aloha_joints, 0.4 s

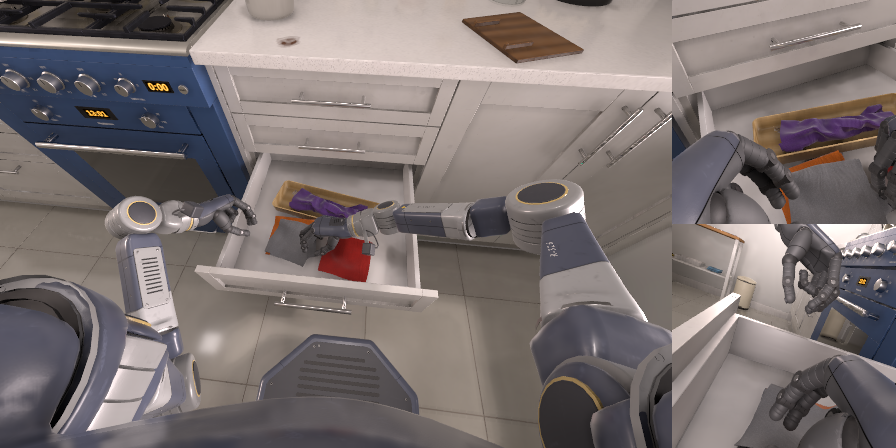R joints 14 69 -125 62 7 35 78, 419 106 58, -26 45 -86, 21 89 40, 19, tips 16 32 123, 24 66 125, 6 66 125, -10 40 63, -21 39 57. L joints 86 18 -58 106 56 -88 -9, 421 264 155, -4 -50 -87, -100 9 0, 17, tips 15 -31 124, 23 -63 125, 6 -64 125, -10 -40 66, -21 -40 59. Torso joints 333. Base. Head 6 57. Camera 102 7 703, 54 5 -84, 10 -100 0
[1.500, 0.307, -1.005, 1.842, 0.973, -1.537, -0.165, 0.18, 0.015, -0.031, 0.124, 0.023, -0.063, 0.125, 0.006, -0.064, 0.125, -0.010, -0.040, 0.066, -0.021, -0.040, 0.059, 0.236, 1.201, -2.186, 1.074, 0.121, 0.612, 1.353, 0.20, 0.016, 0.032, 0.123, 0.024, 0.066, 0.125, 0.006, 0.066, 0.125, -0.010, 0.040, 0.063, -0.021, 0.039, 0.057, 0.333, 0.000, 0.000, 0.000, 0.098, 0.999]

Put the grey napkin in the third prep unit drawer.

[1.519, 0.295, -1.002, 1.849, 0.979, -1.561, -0.190, 0.21, 0.015, -0.029, 0.124, 0.023, -0.064, 0.125, 0.006, -0.065, 0.125, -0.010, -0.040, 0.067, -0.021, -0.040, 0.059, 0.197, 1.179, -2.185, 0.998, 0.097, 0.710, 1.323, 0.31, 0.015, 0.024, 0.124, 0.024, 0.070, 0.125, 0.006, 0.069, 0.125, -0.010, 0.040, 0.066, -0.021, 0.039, 0.060, 0.333, 0.000, 0.000, 0.000, 0.098, 0.999]
